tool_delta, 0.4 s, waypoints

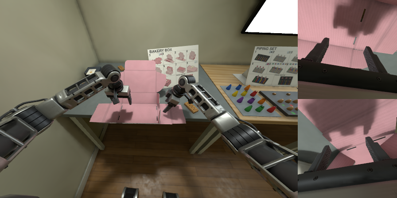R 109 466 419, -34 93 11, -26 2 -96, 80. L -152 414 398, 1 98 18, -100 0 6, 81. Base. Camera 1298, 0 70 72, 100 0 0

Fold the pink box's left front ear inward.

R513506519489514474500 L538538467510499552457 B500500500
